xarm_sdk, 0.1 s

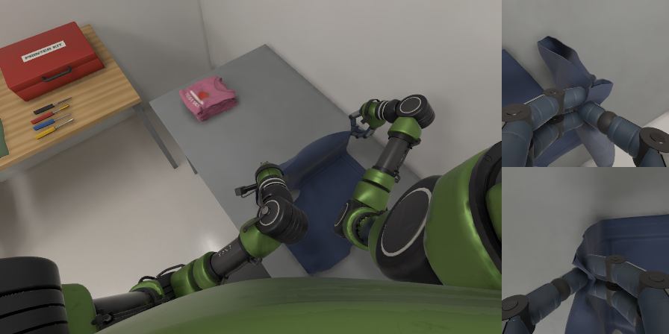R 520 -481 167, 16 8 -98, -89 -43 -18, 0, tips 0 -6 142, 12 6 144, -12 6 144. L 342 -107 269, 41 -9 -91, 91 5 40, 0, tips 0 3 140, 12 -7 144, -12 -7 144. Base. Camera 94 -14 883, 44 -8 -90, -18 -98 0
right.set_servo_cartesian([520.2, -481.3, 167.0, -169.9, 0.0, -64.3])
right.set_gripper_position(0)
right.move_thumb(0.0, -6.4, 141.5)
right.move_index(11.5, 6.4, 143.6)
right.move_middle(-11.5, 5.9, 143.7)
left.set_servo_cartesian([342.3, -106.6, 269.4, 156.0, 6.2, 90.7])
left.set_gripper_position(0)
left.move_thumb(0.0, 3.1, 140.3)
left.move_index(11.5, -7.5, 144.4)
left.move_middle(-11.5, -7.2, 144.2)
base.move(0.0, 0.0, 0.0)

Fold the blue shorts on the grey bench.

right.set_servo_cartesian([505.6, -489.5, 170.0, -169.2, 0.1, -64.3])
right.move_thumb(0.0, 11.7, 131.3)
right.move_index(11.5, -8.4, 136.6)
right.move_middle(-11.5, -7.9, 137.3)
left.set_servo_cartesian([320.0, -118.7, 272.9, 155.4, 6.2, 89.9])
left.move_thumb(0.0, -12.6, 131.2)
left.move_index(11.5, 7.5, 137.2)
left.move_middle(-11.5, 8.0, 136.9)
